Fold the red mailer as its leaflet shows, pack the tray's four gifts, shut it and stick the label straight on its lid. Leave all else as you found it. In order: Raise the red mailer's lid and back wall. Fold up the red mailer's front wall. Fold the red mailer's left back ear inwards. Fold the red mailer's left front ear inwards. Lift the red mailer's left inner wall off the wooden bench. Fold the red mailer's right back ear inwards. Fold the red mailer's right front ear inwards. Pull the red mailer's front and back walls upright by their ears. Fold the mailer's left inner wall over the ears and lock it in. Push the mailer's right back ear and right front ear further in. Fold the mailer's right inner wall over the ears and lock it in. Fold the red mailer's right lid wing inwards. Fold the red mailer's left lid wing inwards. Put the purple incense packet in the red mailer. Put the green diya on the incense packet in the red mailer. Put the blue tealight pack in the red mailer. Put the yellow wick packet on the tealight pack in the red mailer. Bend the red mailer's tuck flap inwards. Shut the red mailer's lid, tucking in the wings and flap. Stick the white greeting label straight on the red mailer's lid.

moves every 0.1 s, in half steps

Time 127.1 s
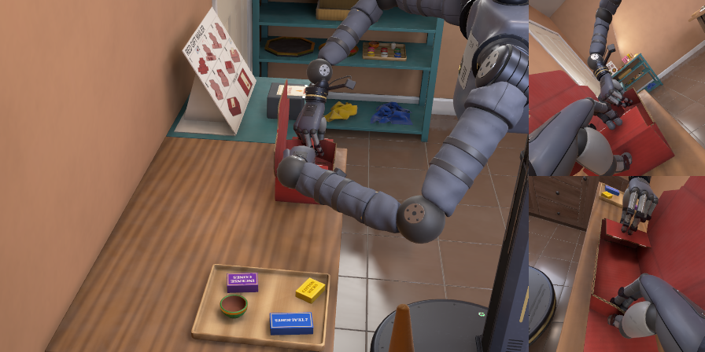C531 R540732677521598496450507414000t514540625i524551624m506551625r490543556l478541550e588640745 L528722625507587548487549414046t515483624i524423625m506422625r490460566l478461560e578691532

Lt500499500m500501500
Lt500494499i500502500m500503499r500500499l501500499
Lt500492499i500503500m500504499r500500497l501500497
R498510499501498498500 L497506500493500499500
R497510497500498503500 L496510502480500502500
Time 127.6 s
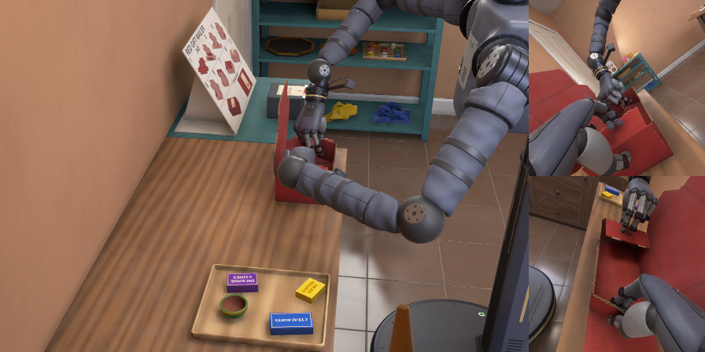C531 R539732677521598496450507414000t514540625i524551624m506551625r490543555l478541550e588640745 L528723625507588547487547413042t515481624i524425625m506422625r490460563l479461557e577691532

R497512497501500506500 L495512503475500503500i499503500m500504500
R498514499503500505500t508544473m497474480 L496514502478500502500m500504500
R500512500503498503500 L496514499482500503500t500496500i500503500m500504500
L494514498485500503500i500503500m500504499
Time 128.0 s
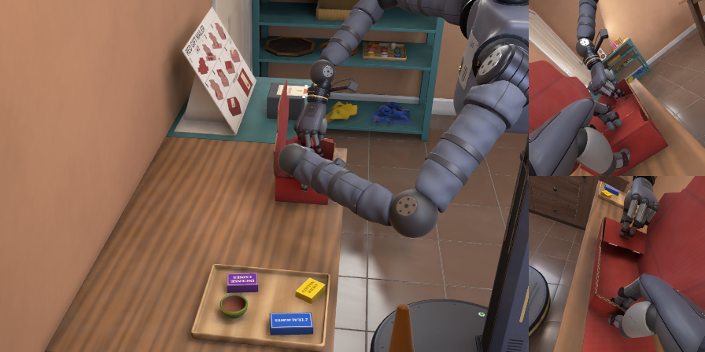C531 R539733677516599497449506414000t515540625i524551624m506552625r490543556l478541550e588639746 L527725625505595531485532406037t515477624i523426625m506425625r490460563l479461557e573688532

L496516499481498511500t500497500i500504500m500504499
L499522502471498526500t500497500i499504500m500504500
L496526502467496538500t500497500i500504500m500503500
L495524503472494541500t500497500m500502500
